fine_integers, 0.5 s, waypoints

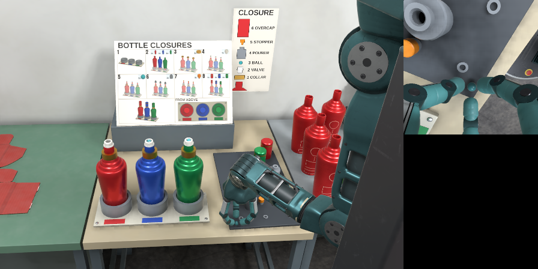R 350 116 32, 0 0 -100, -99 15 0, 19, tips 0 -17 152, 15 9 152, -16 9 152. Base. Camera -422 391 839, 82 -18 -54, -19 -98 2
35041,11577,3225,20438,-23813,-2,1871,0,-1740,15247,1527,882,15211,-1553,896,15195,0,0,0

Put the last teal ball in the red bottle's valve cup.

35044,11558,2365,20470,-23839,29,1216,0,-1404,15155,1060,627,15114,-1088,644,15097,-5,0,-4
